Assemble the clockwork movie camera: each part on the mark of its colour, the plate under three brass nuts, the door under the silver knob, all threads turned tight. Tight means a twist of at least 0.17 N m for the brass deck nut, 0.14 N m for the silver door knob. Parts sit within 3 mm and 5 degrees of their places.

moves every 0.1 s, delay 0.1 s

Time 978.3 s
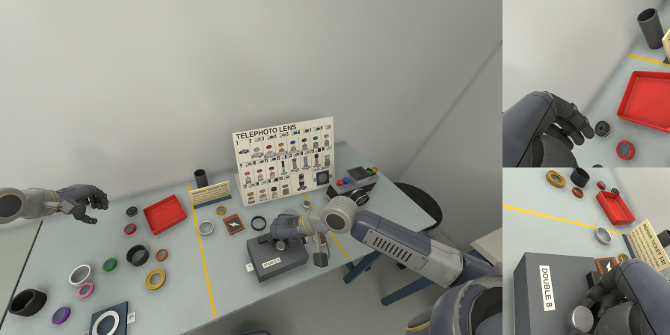C545 R520653317500600500405500530013t515528624i515567625m507544571r490540563l479539557e610598269 L387627331500600500494500400031t515476624i521431625m504430625r488430622l472428610e372581228

Rm500500497
Rm500500497r500500497l500500498
hold
Rm500500497r500500497l500500498
hold
Rm500500497r499501498l500501498
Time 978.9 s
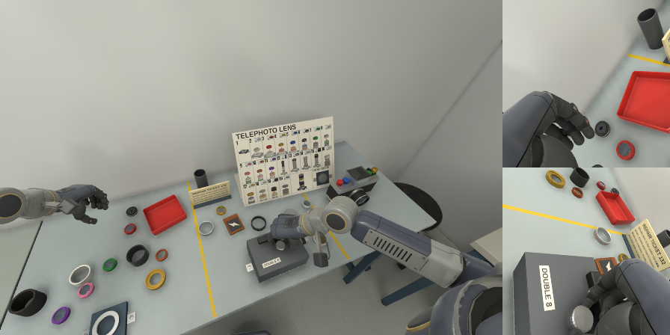C545 R521653318500600500405500530013t515528624i516567625m507544567r491540559l479540553e610598268 L387627331500600500494500400031t515476624i521431625m504430625r488430622l472428610e372581228

hold
hold
Rm500501499r500501499l500501499
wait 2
R499500499r500502499l500501500
hold
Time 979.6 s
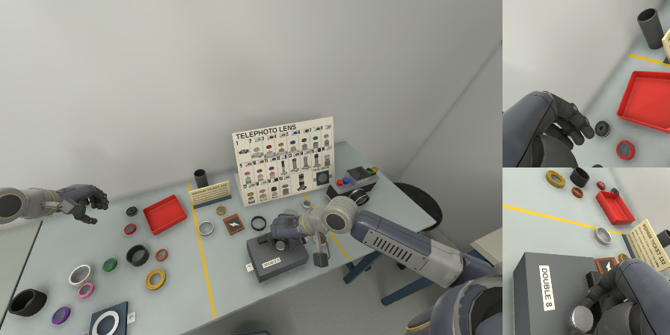C545 R520653318500600500405500530013t515527624i516566625m507545563r490542556l478541551e610598269 L387627331500600500494500400031t515476624i521431625m504430625r488430622l472428610e372581228

R500500498
hold
Rt502515496i502486496
Rt501505499i501495499m500500501r500500501l500500501
Rt500495500i500505500m500500502r500499502l500499502
Rt497495500i502505500m500500503r500499502
R500500499t492498500i508502500m500500503r500499502l501499502
